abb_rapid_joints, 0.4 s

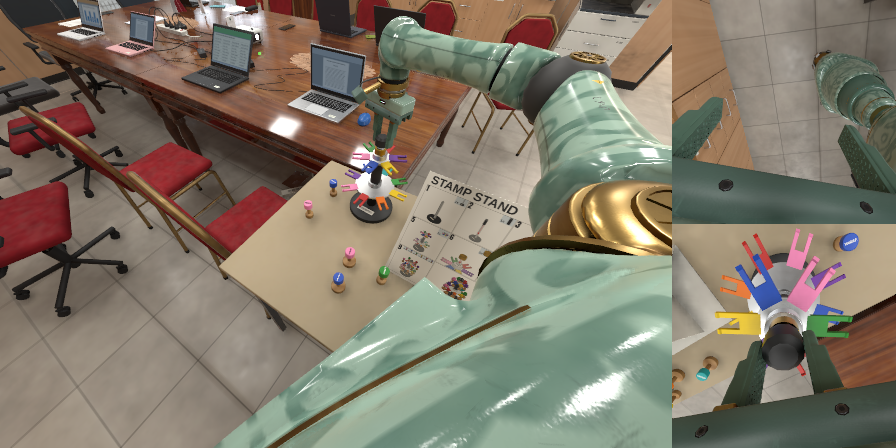R joints 91 66 -87 79 123 -109 135, 488 -482 1052, 0 -1 -100, 100 5 0, 35. L joints 120 2 56 113 1 135 0, 170 502 1313, 0 0 -100, 0 -100 0, 110. Torso joints 393. Base. Head -37 53. Camera 108 -44 1422, 49 -36 -80, -60 -80 0
T_ROB_R: MoveAbsJ [90.7,66.4,-86.8,79.2,123.2,-108.7,134.7], vmax, fine, tool0;
T_ROB_R: g_MoveTo 35.0;
T_ROB_L: MoveAbsJ [120.2,2.1,55.8,113.2,1.2,135.4,0.4], vmax, fine, tool0;
T_ROB_L: g_MoveTo 110.0;
Set_torso [393.2];
Set_base [0.0,0.0,0.0];
Set_head [-36.6,52.6];

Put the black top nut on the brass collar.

T_ROB_R: MoveAbsJ [89.8,66.6,-86.1,79.3,122.7,-108.4,129.1], vmax, fine, tool0;
T_ROB_R: g_MoveTo 24.2;
